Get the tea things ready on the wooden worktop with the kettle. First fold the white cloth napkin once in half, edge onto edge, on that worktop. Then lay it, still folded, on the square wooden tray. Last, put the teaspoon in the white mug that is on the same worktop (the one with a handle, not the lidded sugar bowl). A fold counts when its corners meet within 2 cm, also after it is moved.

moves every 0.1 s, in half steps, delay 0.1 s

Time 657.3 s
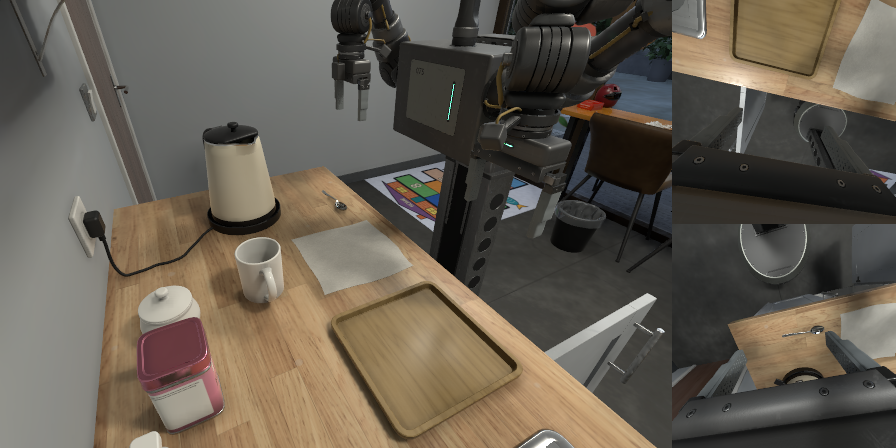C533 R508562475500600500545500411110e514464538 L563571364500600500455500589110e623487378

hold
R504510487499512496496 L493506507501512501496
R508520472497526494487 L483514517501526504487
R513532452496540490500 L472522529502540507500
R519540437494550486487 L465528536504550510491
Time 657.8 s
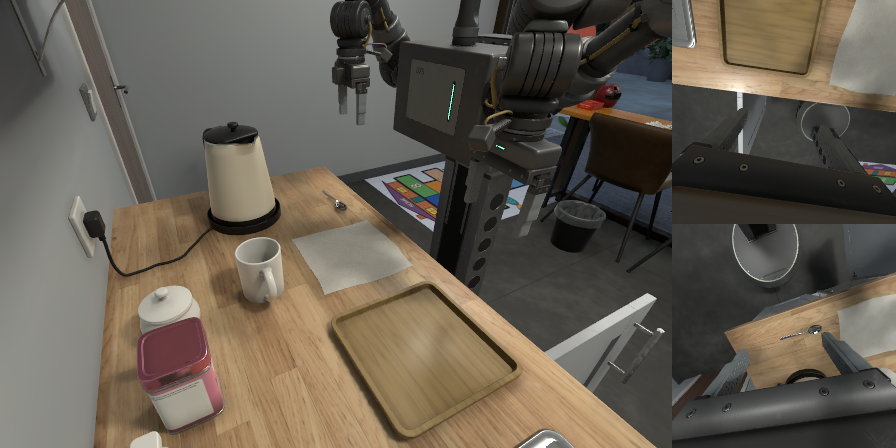C533 R510564471503600498533498406097e512466535 L561573366498600501467499594097e622487377

R519546429493558485500 L460534542506558511500
R519548426491562483491 L458536546506562511490
R520548428491562483500 L458534546504562513500
R522546426491562483491 L460532547504562513491
R520546425491562483500 L460532547504562513500
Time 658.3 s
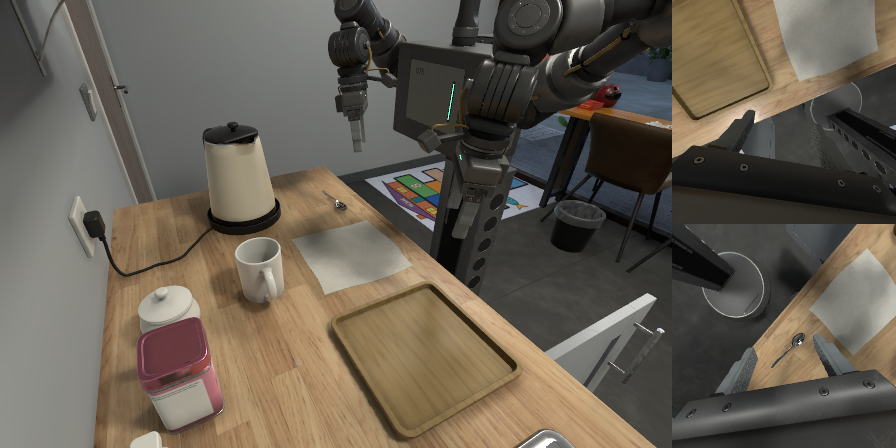C533 R515577452514598487478491403072e500480523 L550582378491599508522494597071e617491374

R519546426491562483490 L461534546506562511491
R519548426491562483500e484556454 L461534546506562511500
R516548426493562485491 L464534543503562511491
R515548433493560485500 L468536539503560511500
R515552442493558485496 L472542534506558511496
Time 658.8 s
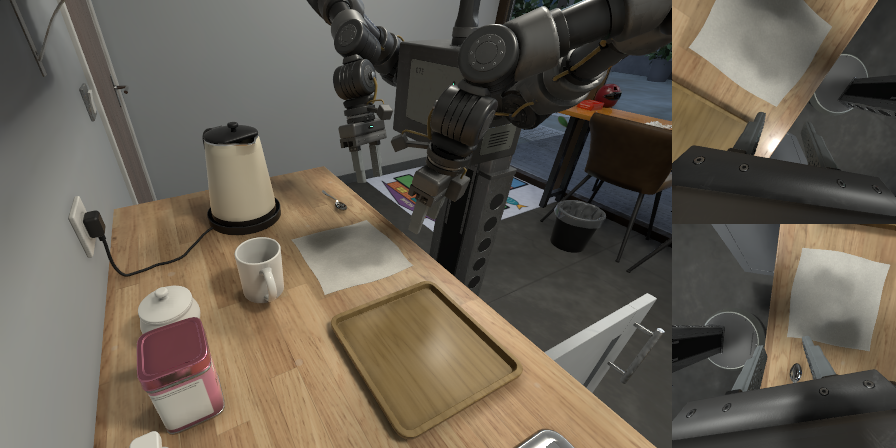C533 R520589432517594472428493431050e495495510 L540591390489598518572495569051e606494371

R512560450494544486500 L474554530504546510500
R509568459497530489500 L475564529503530508500
R505560472497520492500 L482558521502518507500
R504542484497512494500 L492542511500512506500
R503522494 L499520507
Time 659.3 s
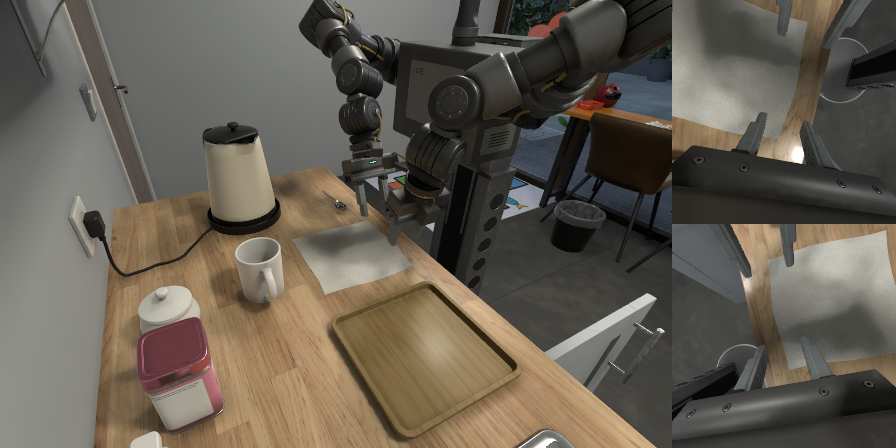C533 R522605421517592464409500457046e492512501 L534605396489596525590499543047e593501369

L501504504500502500497
L500498500500500500497
hold
L500500500500500500497
L500500500500500500497
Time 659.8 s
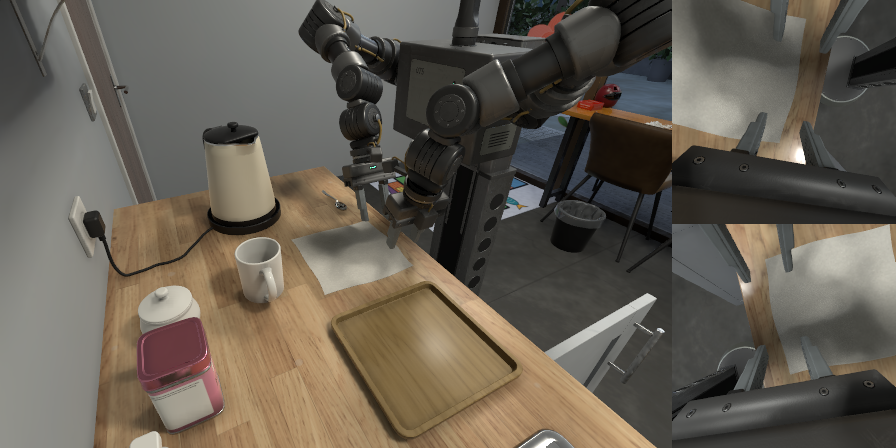C533 R522607421517591463409500458046e492514500 L534607397489596525591500541044e592502368

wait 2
R500502500 L500502500
R496508499 L497508500
R494516497 L493516499500498500500
R494520497 L493520499
R496518499 L494518500
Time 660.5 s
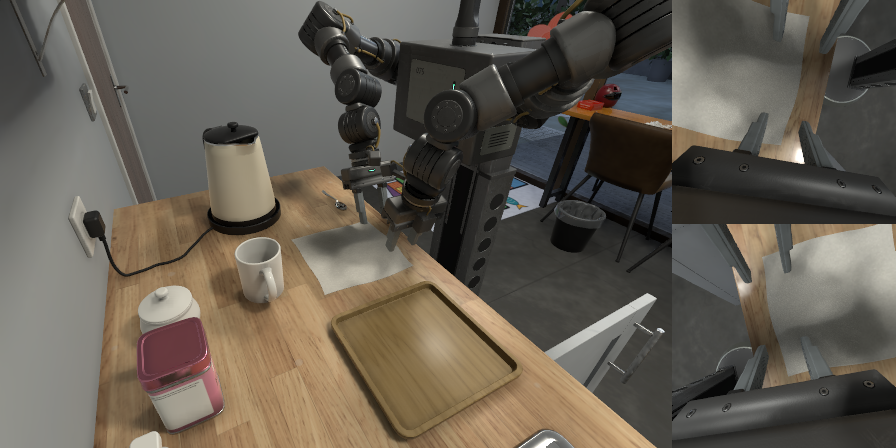C533 R522609420517591463409500458046e491516499 L533609397488596525591500542044e591503368

R499514501 L497514500
R501512501 L499510501
R500510500 L501508501
R500508500 L500508500
R499508501 L500508500
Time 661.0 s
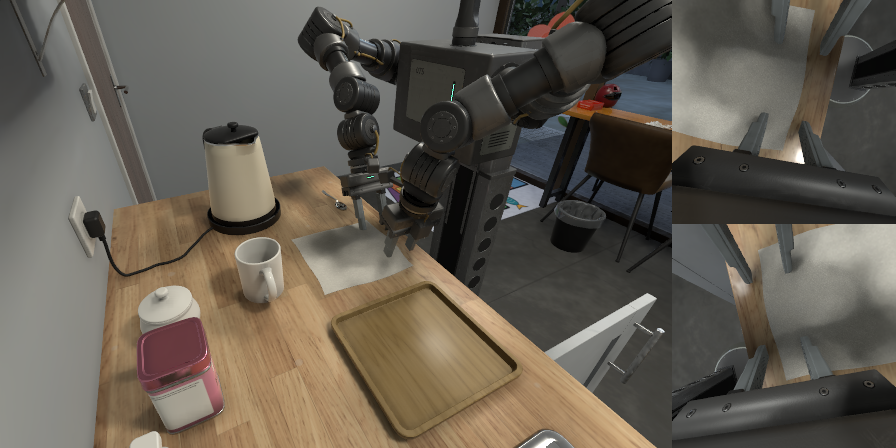C533 R521613420517591463409500458046e491518498 L532613397488596525591500542044e588505367

R499510501 L500508500
R500510500 L501508501
R500508500500502500488 L501508501500500500490
L500504500
R499506501501500501476 L497502497500500500479
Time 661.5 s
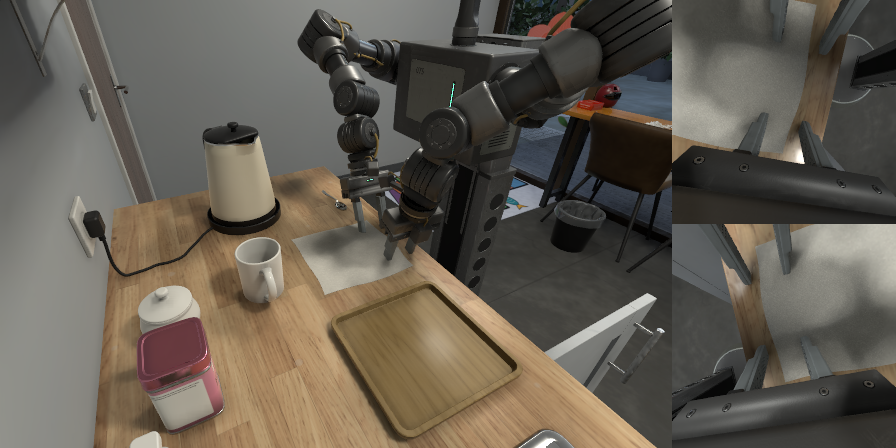C533 R521614420517591462409500459045e491520498 L533615397488596525591500542040e587507367

R497506500 L496502499
R499506499501500499490 L497502500501500499490
R499506499501500499490 L496502499500500500490
R500506500501500499493 L497504497500500500494
R499506499501500499494 L499504499500500500494
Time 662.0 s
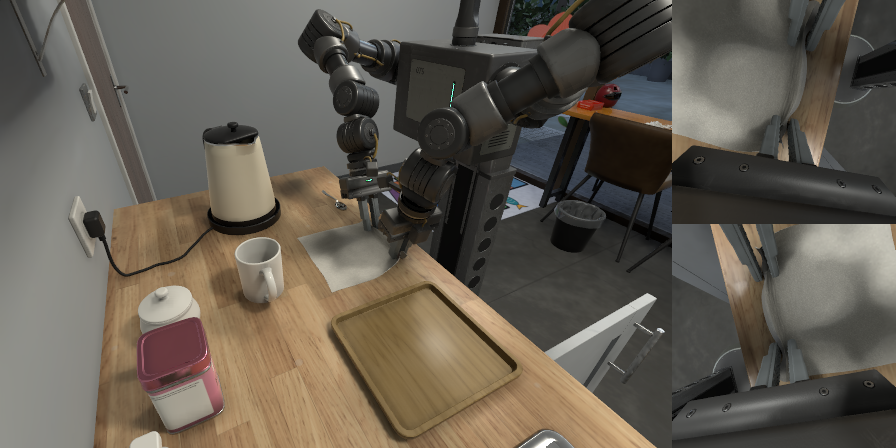C533 R520614420516591463409499459006e491520498 L532615397488596525591500542006e587507367

L499506499501500499495
R497506500500500500495
L497506497
R496506499
L496504499
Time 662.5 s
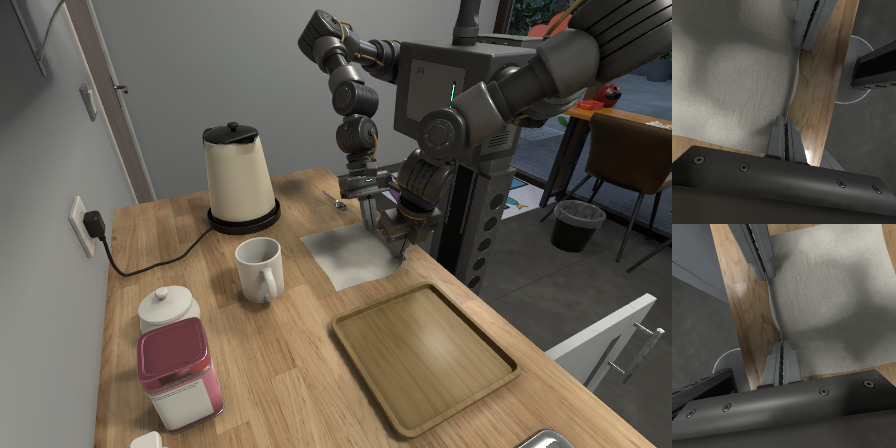C533 R520614420516591462409499459002e491520498 L531615396489596526591500542002e587507367

hold
L497506497
hold
hold
R500484500 L500484500
R503460503 L503460500
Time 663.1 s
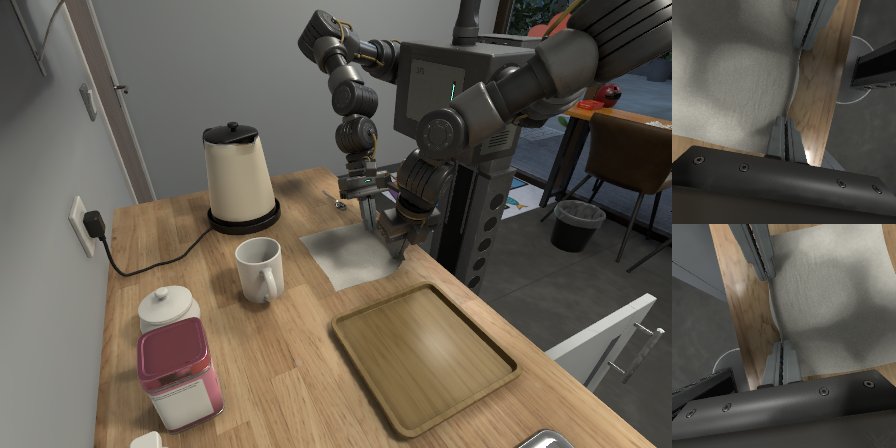C533 R520614420516591462409499459002e491520498 L531615396489596526591500542002e586507367

R507434504 L506434503
R510420507 L510420507
R510410507 L511410508
R509408506 L511406505499500499500
R510404504 L510404504
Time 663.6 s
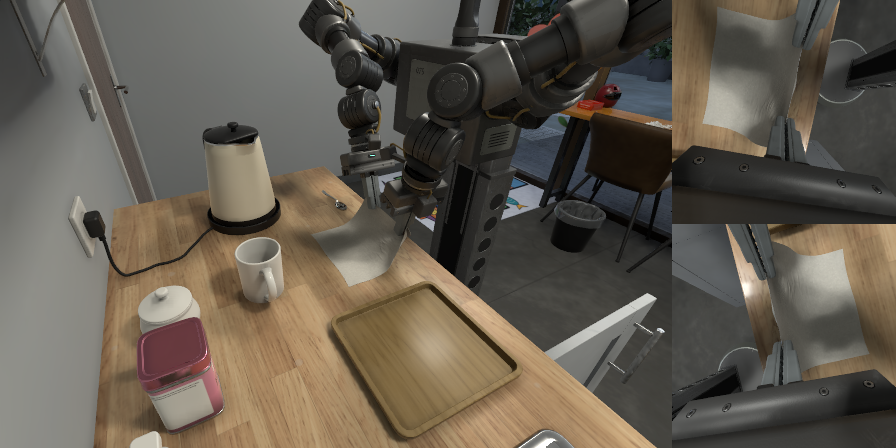C533 R521597421516591462409499459002e492509502 L533598397488596525591500542002e595497370

R509406503 L510404504
R496418499500500503500 L504404501500500500500
R480438492497500506500 L491416497500500503500
R457468481496500510500 L459460482496500510500
R436498471496500513500e511496494 L427508466492500514500e462512494
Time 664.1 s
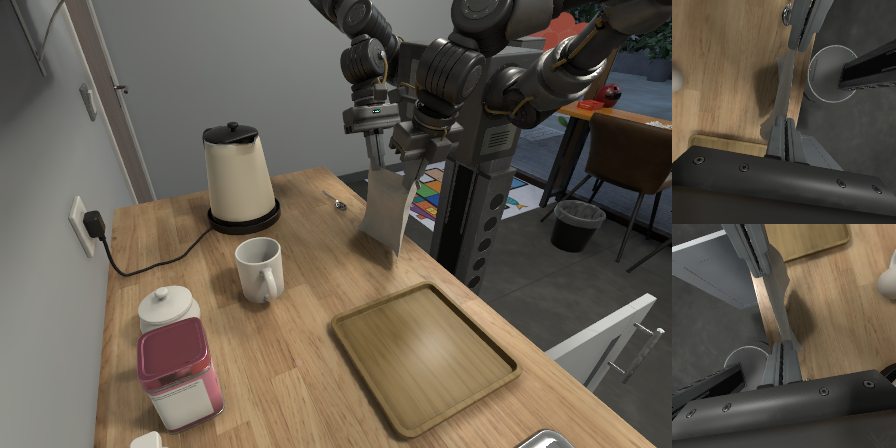C533 R521575420515591462409497459002e497496508 L534573398488596525591501542002e605485378

R425528466495500514500 L415542459493500516500e447540474
R422546463492500514500 L416554460493500516500e447548471
R426558464492500514500 L424562463493500516500
R430562469495500514500 L430566469493500516500
R437562473495500514500 L434566470492500514500
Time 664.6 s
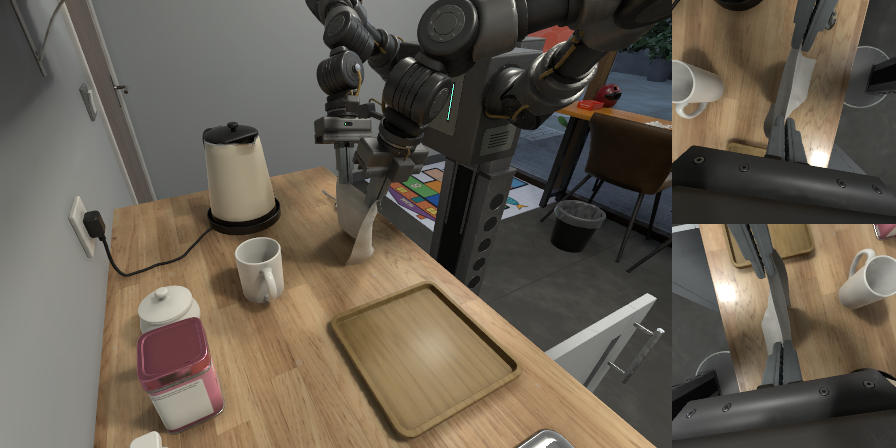C533 R503582412504590457410484459002e497501504 L514581388476595519590515541002e592493374

R442560474493500513500 L439564471493498513500
R453550479494500509500e481552485 L452552478496498510500
R467534485497500506500e484542490 L467536485496500507500
R483516495 L484518493
R497504500
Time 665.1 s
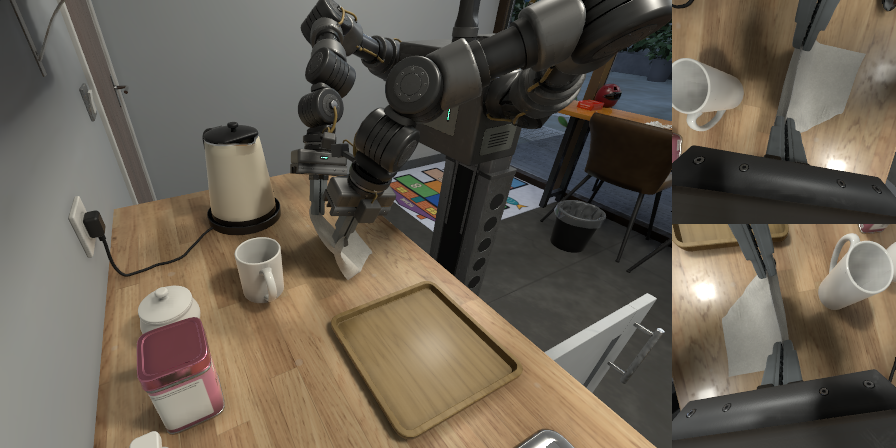C533 R489596405496588453412475460002e493514498 L500595382467593515588525541002e581502371

hold
hold
L499500499
R509506503500502497500 L509506503503500497500
R527516512504504490500 L524516510504502490500
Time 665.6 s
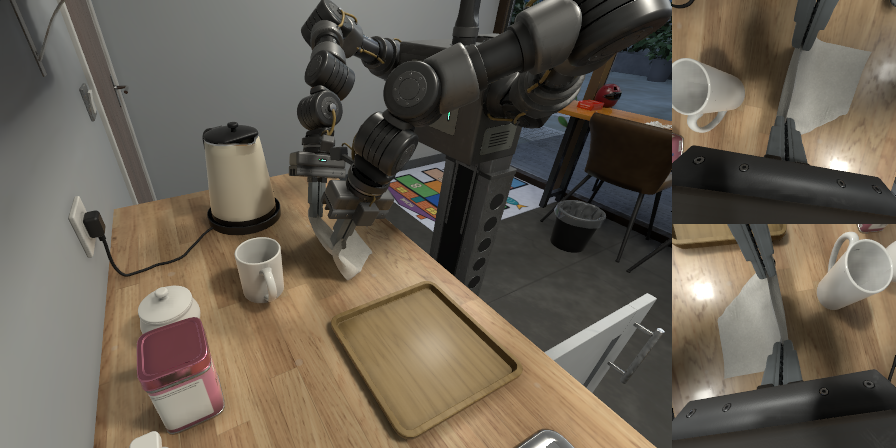C533 R488596405495588453412474460002e493514498 L499596382466593515588526540002e580502371

R546524519507504484500 L541526518507506484500
R558530523510506479500 L551532522510508479500
R558530523508506477500 L554532522508506477500
R554528522507504482500 L550530518507504482500
R546522519505504486500 L540524516505504486500
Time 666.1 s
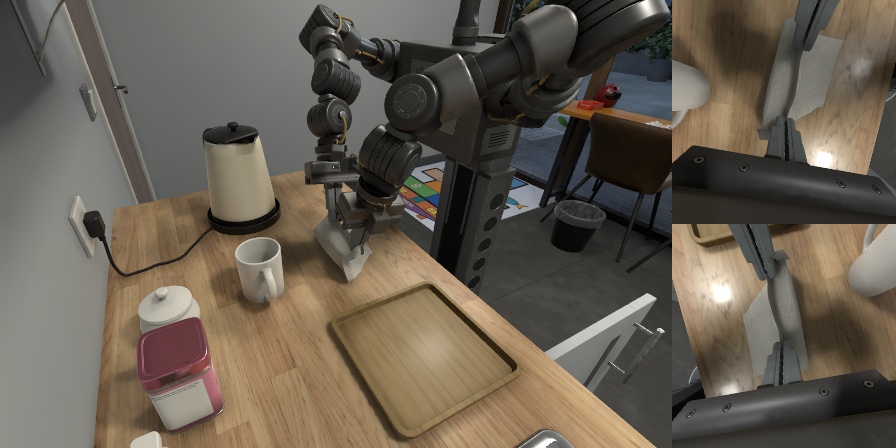C533 R500602410507591458408490463002e491518498 L510603386481596522592510538002e579504371

R540518516505504489500 L536518515505504489500
R527512512506502491540 L524510510504504490540
R513506504503500494540 L513506504501502496540
R503500500501500499540 L503502500501500499540
R500500500500500500528 L500500500500500500528
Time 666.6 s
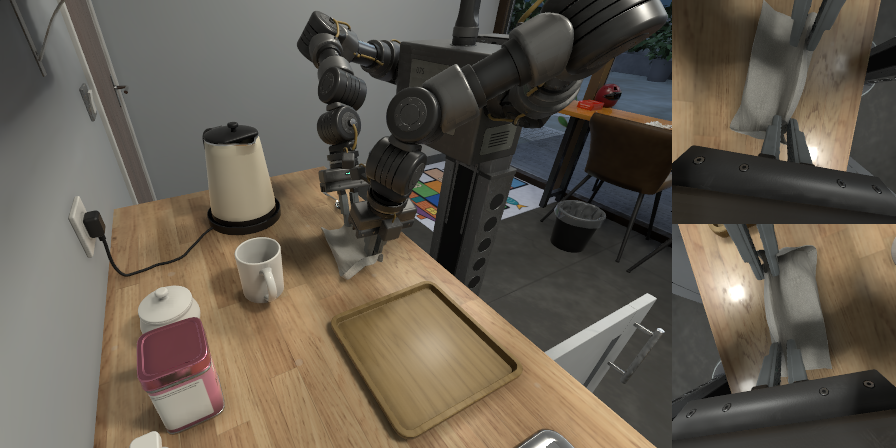C533 R508607413514591462406500465017e490521498 L518607389490596526594500535017e579505370

hold
hold
L499498501
hold
hold
hold
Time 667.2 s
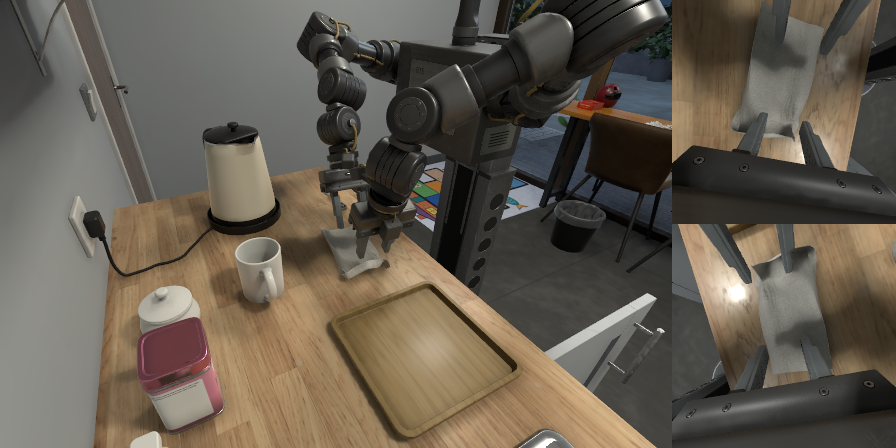C533 R508607413514591462406500465045e490521498 L518607389490596526594500535045e579505370

R495484517 L503490491500496500500
R491470533501506499497 L503480483500490497500
R489470534504526490500 L500480483499478496500
R492482531508546480500 L497486489497468494503
R491488530511556477500 L497494492497458492500
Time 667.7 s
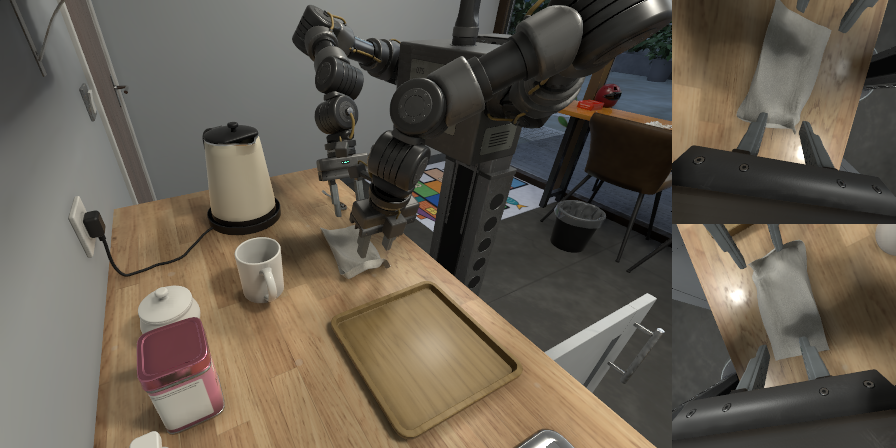C533 R507602419514591462403505477042e487517503 L518604386490597524589498546045e581503371

R491488533512560476496 L496496490497450489500
R491488536511562474500e475502529 L497498492497448489500
R491486538511562474500 L496496493497448489503
R491488538512562476500 L496498493496448487500
R491490538512562476500 L496498493496446487500
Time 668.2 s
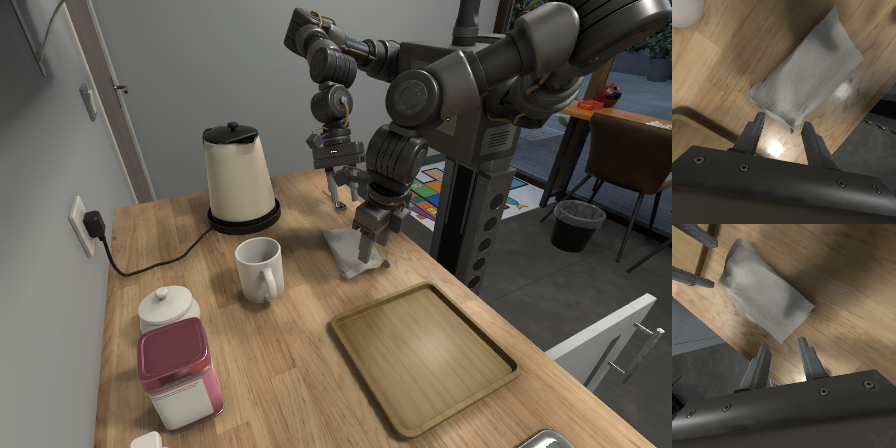C533 R504598428514592464410527533038e480518511 L517603383490598516559493580051e580503371

R492492537511560477500 L496502493497448489500
R491492536511560477497 L496502493496448490503
R491492536512562476497 L498504493496446490500
R491494536512562476500 L499504496497448489500
R492496534511562477500e482506527 L496510496497450489500
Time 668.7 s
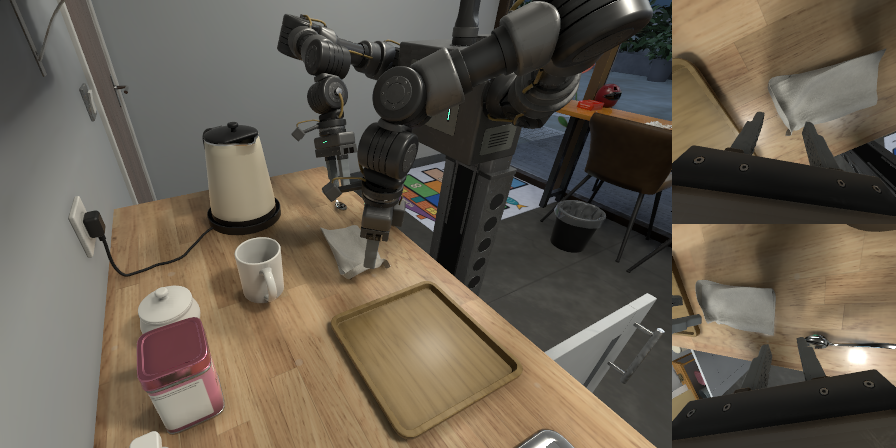C533 R502596437514593465450537578035e473521519 L516603381494599509513492599054e576503373

R491496536511562477500e483504529 L497514494496450490500
R492494534511558477500 L499520496496454493500
R492496531511552480500 L499522496496460496500
R495496523508540486500 L499522499497470497500
R497498517504528490500 L499520499497478497500
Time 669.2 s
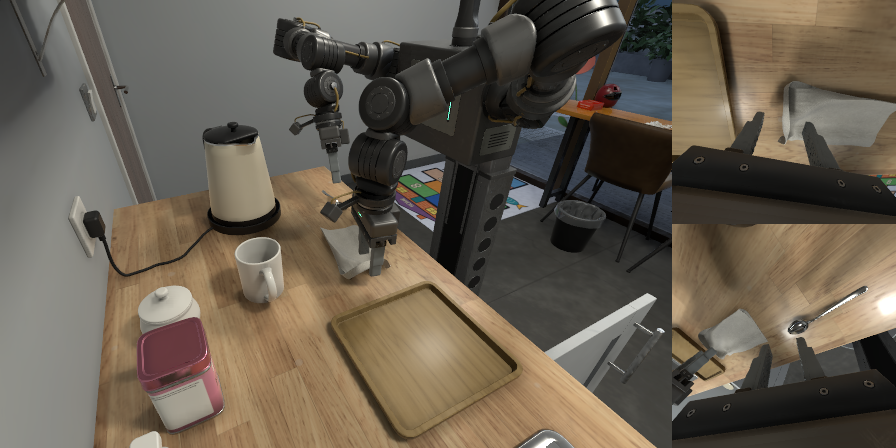C533 R500595446514593467504533594035e469523526 L515608380499600504471496596054e571506373

R499500510503514494500
L500504500
R501500499
hold
hold
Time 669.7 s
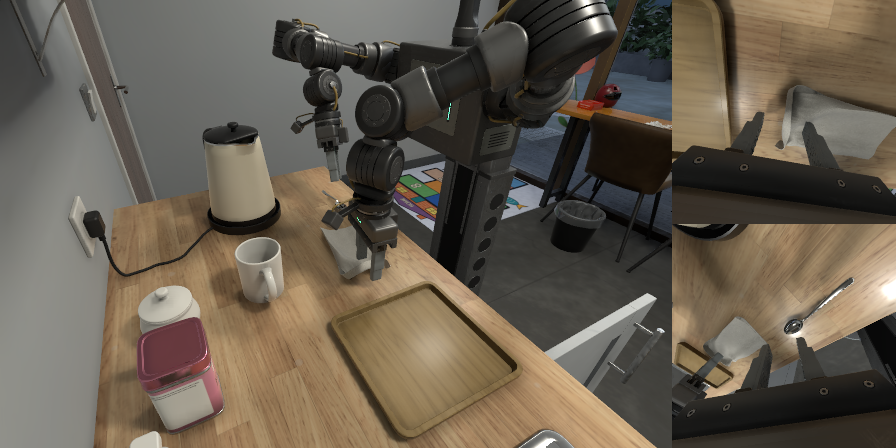C533 R499595448515593467513531594035e468524528 L515610380499600503465497594054e569508373

hold
R504502476497494503505 L500478500
R509506448493486507512 L504454493
R519510415487476510500 L516440469
R522512394485470513508 L530440440
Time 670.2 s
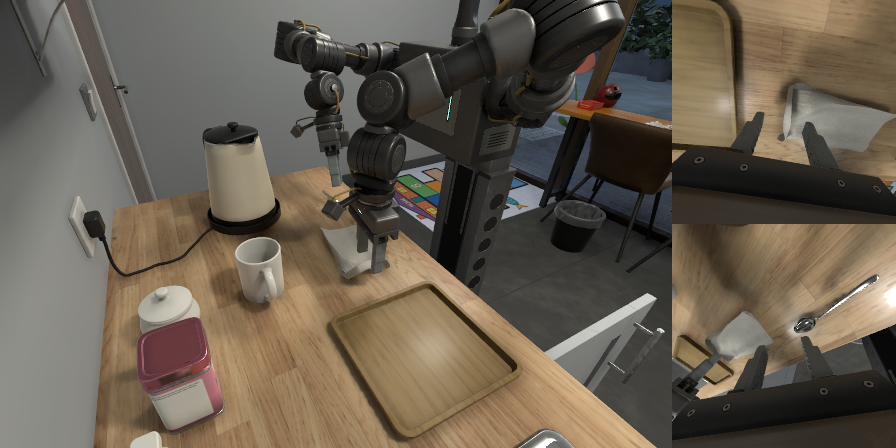C533 R500596440514593465506535594047e470524523 L516604379499600503465497594054e571505374

R522516382483466514500 L541450417e555486484
R521520389485468513500 L548464405
R516530412487476510500 L545472405
R509538439489484509500 L540474416
R502540463492488506500 L530478440
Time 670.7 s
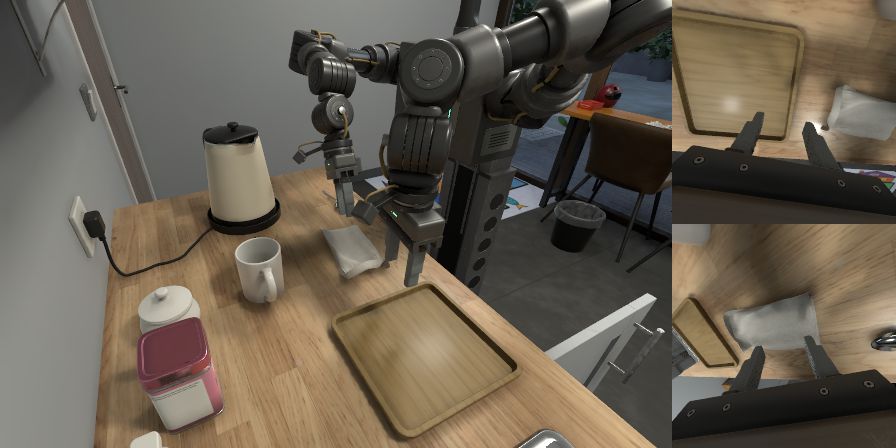C533 R506602413515589458477545587055e481529504 L527593356499600503465496594054e584501371

R500536477494492503500 L521486461
R500520489 L508492480
R501508496499500501500
L500500500
hold
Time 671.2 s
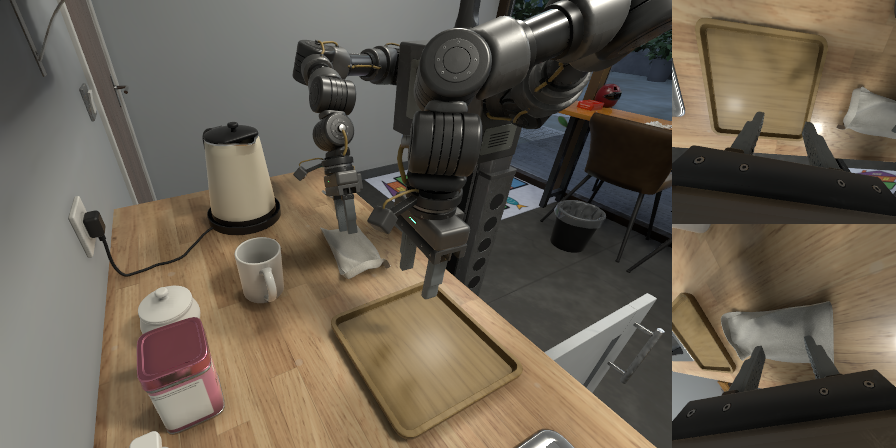C533 R506608409515588455472547584055e484535500 L530590348499600503465497594054e587500370

hold
hold
R500502500 L500500500
R500506500
R500510500
R500510500
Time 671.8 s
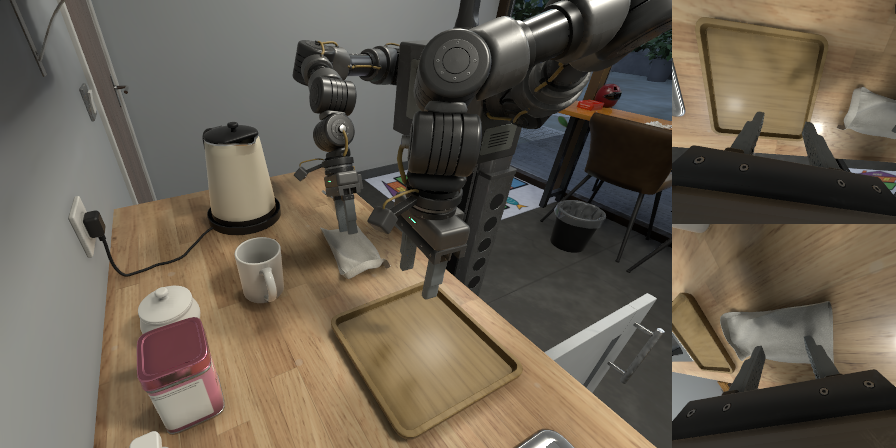C533 R506609409515588455472547584055e484535500 L530590348499600503465497594054e587500370

R500510500
R500510503
R499510504
R497510506503500500500
R493510513507500501500
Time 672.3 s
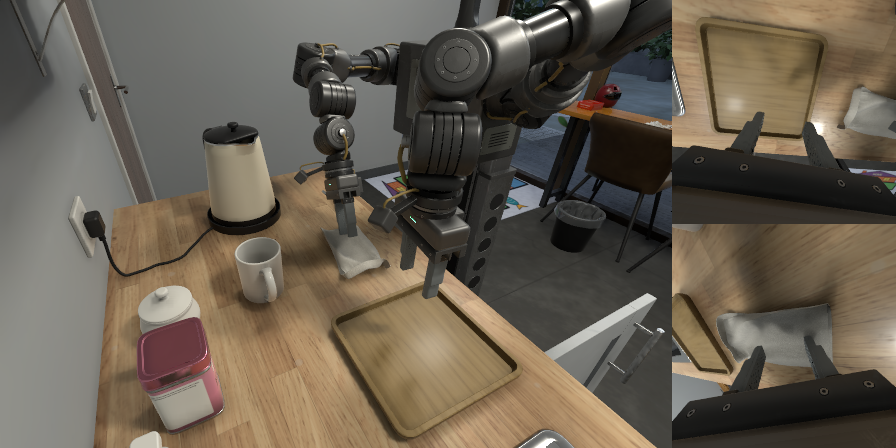C533 R506611409514588455472547584054e484536500 L530590349499600503465497594054e587500370

R486508520511500503500
R482508527513500504500
R479508530514500505500
R481506531514500505500
R481506531516500504500
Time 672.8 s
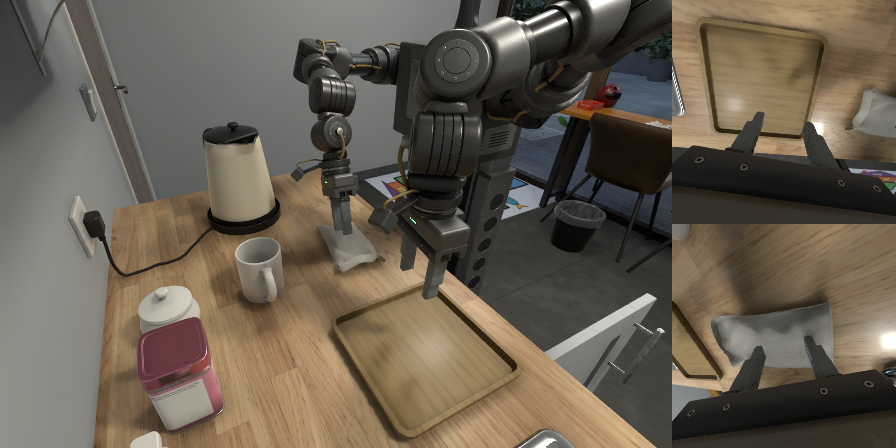C533 R503611414512592463471538588055e485534499 L530590348499600503465497594054e587500370

R482504527513500504500
R486504520510500504500
R492502514507500501500
hold
hold
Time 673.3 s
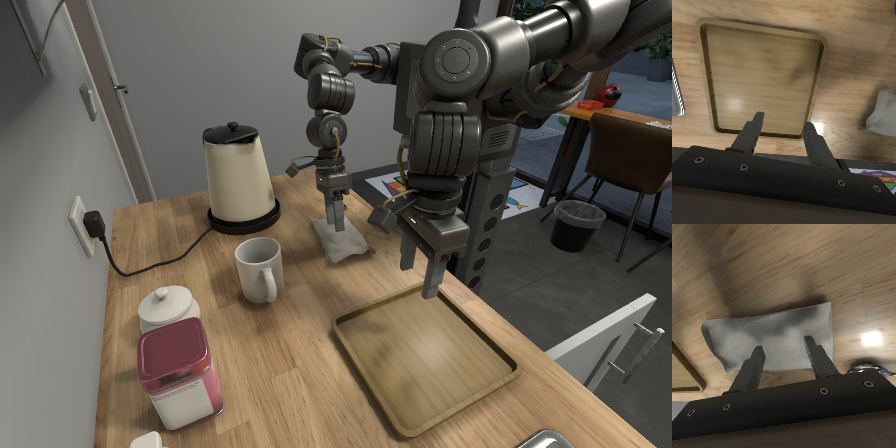C533 R499612420509596473470528591055e486531499 L530590348499600503465497594054e587500370

hold
R496492510506500503500
R492484523511500505500
R486488537523500508500
R484500548531502511500
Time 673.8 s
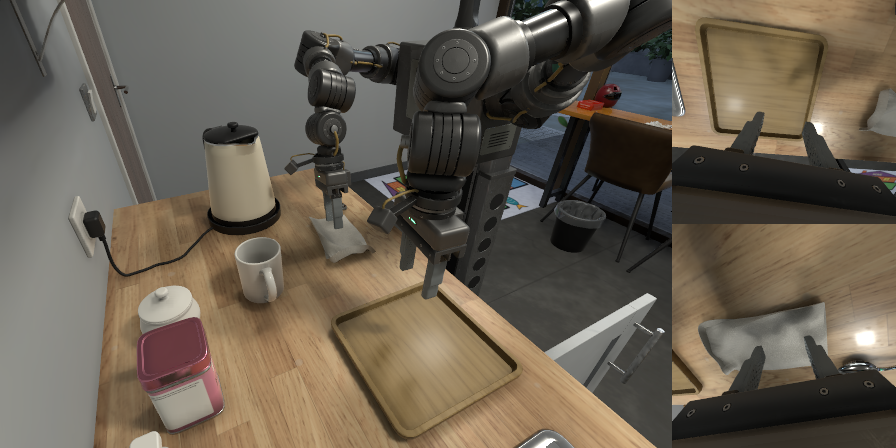C533 R498611422507597477470524592055e487529498 L530590348499600503465497594054e587500370

R487502543528502511500
R491502530521502507500
R493500516
hold
hold
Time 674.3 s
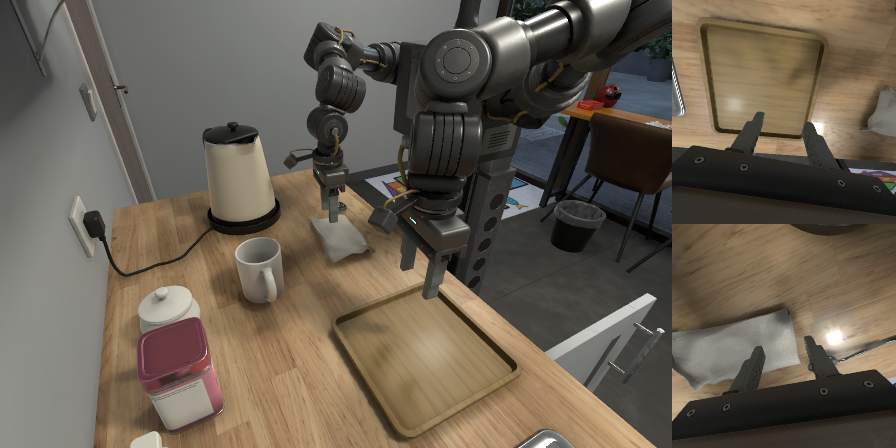C533 R495611431501600497470503595055e494526493 L530590348499600503465497594054e587500370

hold
R501502501
R501506499
R500510497500498500500
R500512497
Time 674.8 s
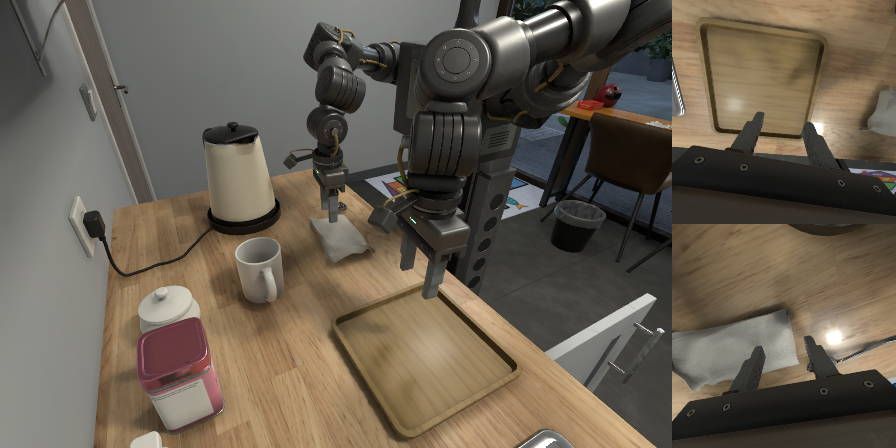C533 R495611431501600498470503595055e494526493 L530590348499600503465497594054e587500370

R500512497
R501510499
R500510500
R499510501
R499508501
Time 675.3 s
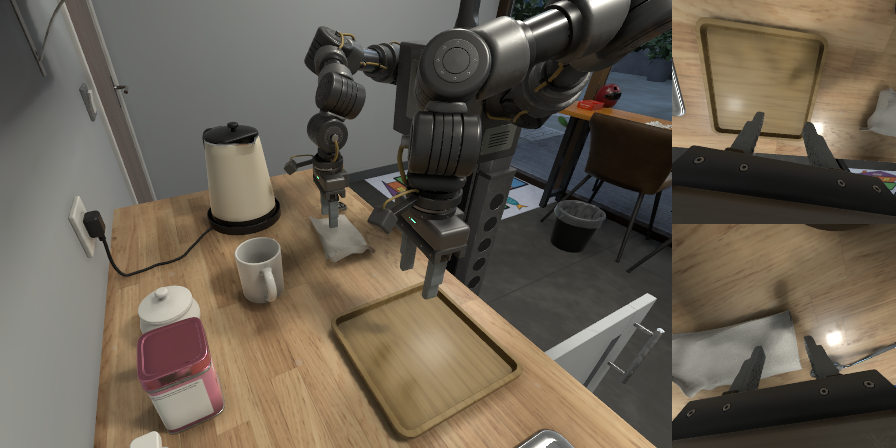C533 R495614431501600498469502595055e495528492 L530590348499600503465497594054e587500370

R500508500
R500508500500500500487
R501508499
R503508497500500500477
hold
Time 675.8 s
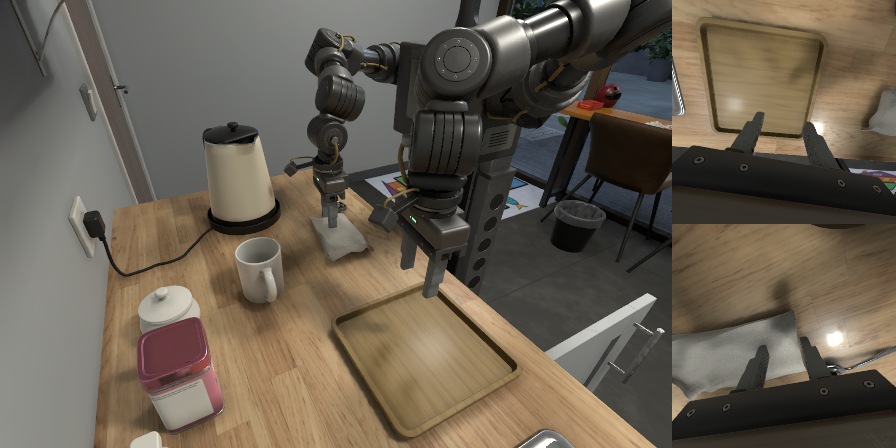C533 R495615431501600497469503595043e495529492 L531590349499600503465497594054e587500370

R500506500501500501490
R500506500501500501490
R499506499501500501490
R499506499503500500491
R501508499500500500495
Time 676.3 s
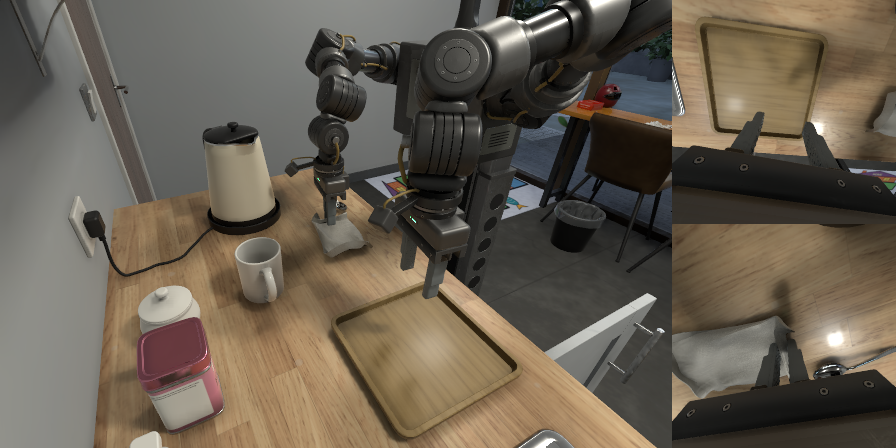C533 R495615430500600497469503595010e495529491 L531590349499600503465497594054e587500370

R500506497500500500495
R501506496
hold
hold
R501508499500500500490
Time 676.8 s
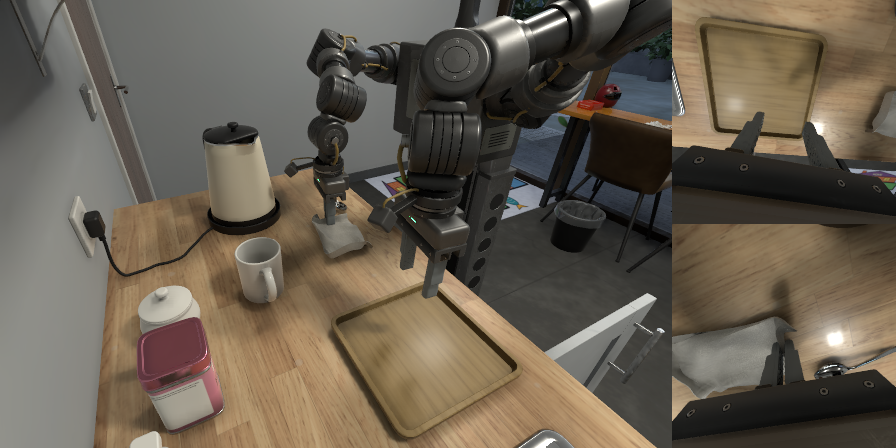C533 R495615429501600498470502595005e496529491 L530590349499600503465497594054e587500370

hold
hold
hold
hold
R504486490491498497500
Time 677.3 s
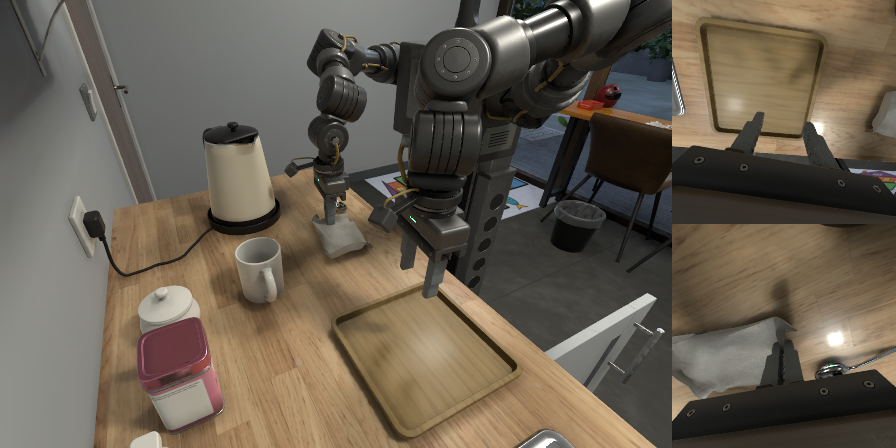C533 R495615429500600497470503595004e496529491 L530590349499600503465497594054e587500370

R508464480482498493500
R509438473473500491500
R514424469469500489500
R518418462464500488500
R523424450464498488500
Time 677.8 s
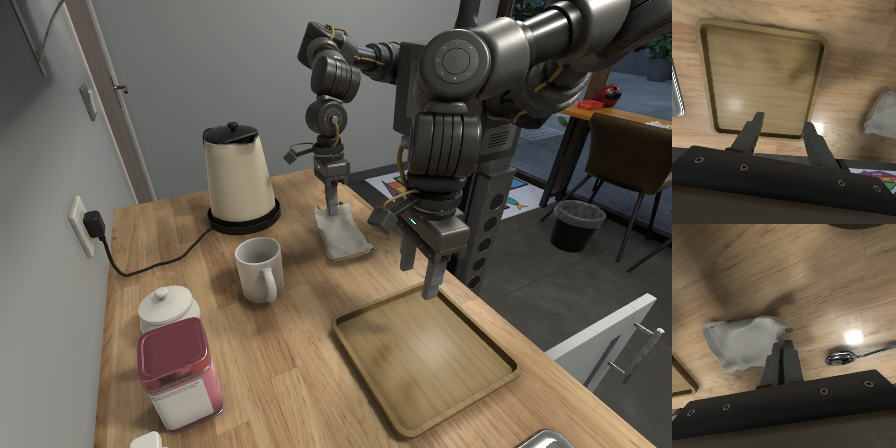C533 R497604424506598480470521593004e489524498 L530590348499600503465497594054e587500370

R526434439464498488500
R529442430467500488500
R531446427469500489500
R533446426469500489500
R533452429470500491500
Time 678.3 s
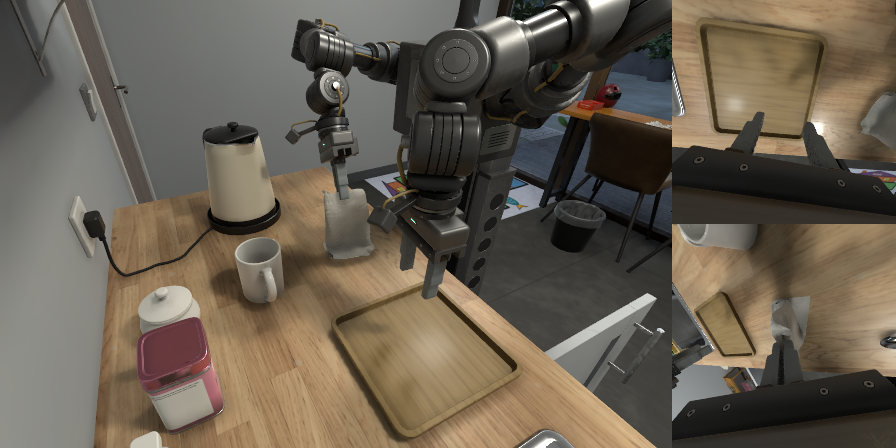C533 R504586408516586452473551582004e485523503 L530590348499600503465497594054e587500370

R529458433474500492500
R527466437479500493500
R525470440483500495500
R527474440484500496500
R526476442484500496500
